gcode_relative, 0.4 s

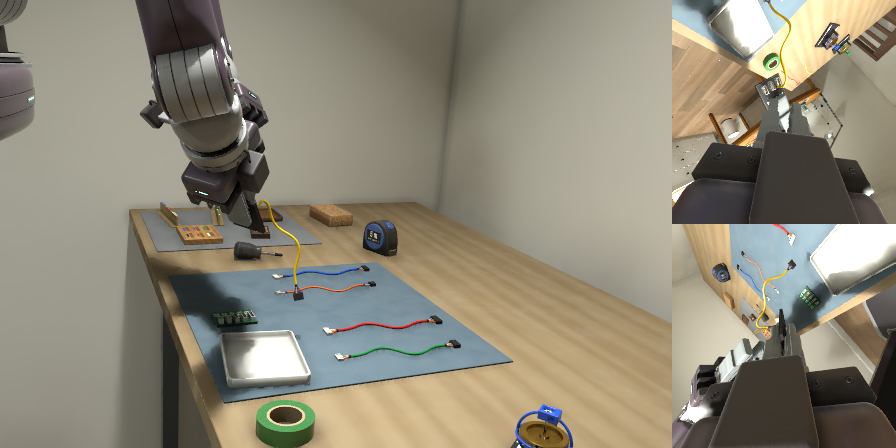R 425 -85 195, 26 66 -70, -44 -57 -70, 8. L 431 -37 228, 23 -74 -63, 70 -32 64, 17. Camera 377 -860 387, 20 95 -25, 98 -19 7

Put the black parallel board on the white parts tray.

T1 G91 G1 X1.8 Y0.0 Z-0.2 A-8.9 B-14.6 C18.4 S0.0
T2 G91 G1 X-13.0 Y-10.3 Z4.2 A-3.6 B17.5 C14.2 S60.4
